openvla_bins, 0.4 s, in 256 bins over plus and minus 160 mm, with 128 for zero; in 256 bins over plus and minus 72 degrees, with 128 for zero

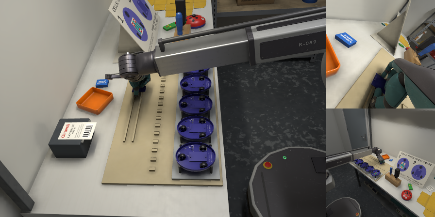R -101 -76 1198, 10 71 69, 8 -70 71, 15, tips 17 23 105, 17 71 106, 7 36 87, -8 31 79, -18 32 71. Base. Camera 778, -10 -72 -69

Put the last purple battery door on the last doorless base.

128 128 128 128 128 128 0 128 131 127 129 126 127 128 126 123 128 127 124 129 127 123 128 128 128
